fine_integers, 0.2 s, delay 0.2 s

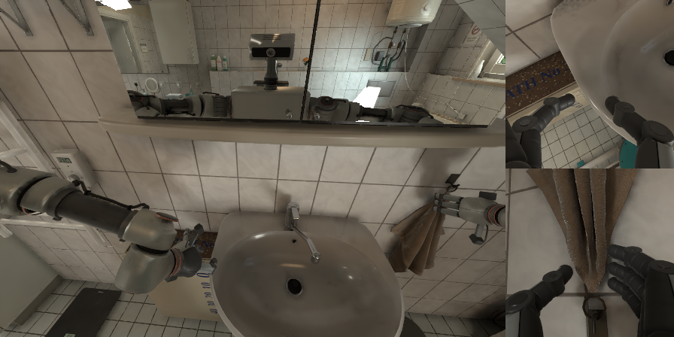R 643 -653 1006, 84 -15 -53, 18 98 0, 41, tips 0 -30 144, 23 29 146, 0 29 146, -23 29 146. L 448 173 918, 58 -26 -77, -52 -84 -11, 36, tips 0 28 145, 23 -102 129, 0 -26 147, -23 -103 129. Base. Head 4 33. Camera 139 6 1450, 84 6 -54, 7 -100 0
64304,-65264,100593,1981,21192,-1064,4144,0,-2984,14419,2303,2931,14631,0,2931,14631,-2303,2931,14631,44750,17309,91797,27599,-8493,10237,3598,0,2802,14509,2303,-10237,12911,0,-2566,14655,-2303,-10286,12881,0,0,0,689,5746

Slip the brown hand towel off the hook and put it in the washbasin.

65208,-65391,100080,1987,21168,-1088,2913,0,-2305,14473,2303,2244,14626,0,2244,14626,-2303,2244,14626,44739,17321,91800,27593,-8491,10242,3672,0,2817,14504,2303,-10185,12971,0,-2533,14650,-2303,-10359,12893,1,3,0,683,5747
